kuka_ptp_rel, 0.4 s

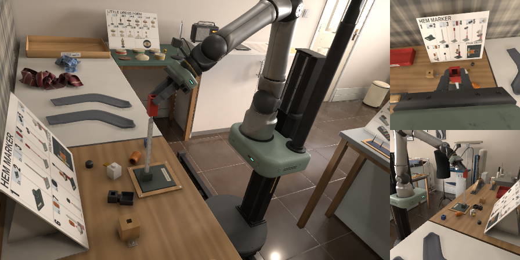R joints -18 4 -2 112 -36 21 45, 594 113 1123, 75 0 -67, 0 -100 0, 25. Torso joints 467. Camera 860 795 1471, -45 -73 -51, -89 44 16

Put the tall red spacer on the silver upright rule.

PTP_REL {A1 -0.69, A2 0.87, A3 -0.58, A4 0.78, A5 -2.96, A6 -0.59, A7 3.36}
GRIP(0.3)
